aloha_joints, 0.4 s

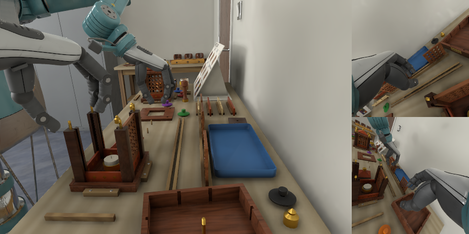R joints 63 77 -64 124 94 -36 1, 423 -206 1060, 3 36 -93, 74 62 26, 47, tips 15 16 124, 24 78 126, 6 78 126. L joints 106 22 -117 114 48 -74 109, 489 73 998, 6 1 -100, -99 -9 -6, 16, tips 15 -31 124, 23 -63 125, 7 -62 125. Torso joints 359. Base. Camera 590 -494 1153, -9 94 -34, 100 8 -5
[1.856, 0.382, -2.042, 1.981, 0.846, -1.292, 1.911, 0.17, 0.015, -0.031, 0.124, 0.023, -0.063, 0.125, 0.007, -0.062, 0.125, 1.093, 1.352, -1.119, 2.169, 1.648, -0.629, 0.026, 0.49, 0.015, 0.016, 0.124, 0.024, 0.078, 0.126, 0.006, 0.078, 0.126, 0.359, 0.000, 0.000, 0.000]

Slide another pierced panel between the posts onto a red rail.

[1.854, 0.572, -2.121, 1.800, 0.830, -0.990, 1.630, 0.17, 0.016, -0.031, 0.124, 0.023, -0.062, 0.125, 0.007, -0.063, 0.125, 1.099, 1.356, -1.115, 2.174, 1.652, -0.636, 0.031, 0.49, 0.015, 0.016, 0.124, 0.024, 0.079, 0.126, 0.006, 0.078, 0.126, 0.355, 0.000, 0.000, 0.000]
